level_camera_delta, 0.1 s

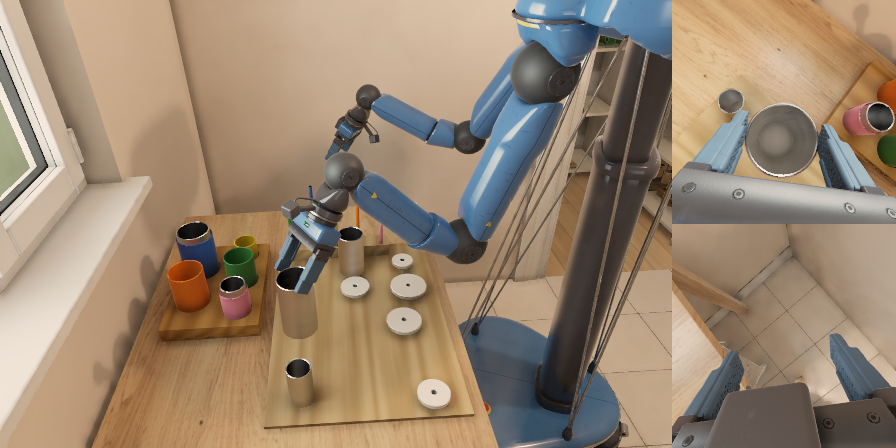R -31 703 1488, -45 87 18, 47 6 88, 94. L -115 607 743, -48 82 -31, -54 0 84, 73. Base. Camera 1587, -3 55 83, 100 5 0

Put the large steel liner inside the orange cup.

R500500500 L459481529500510500490 B500500500
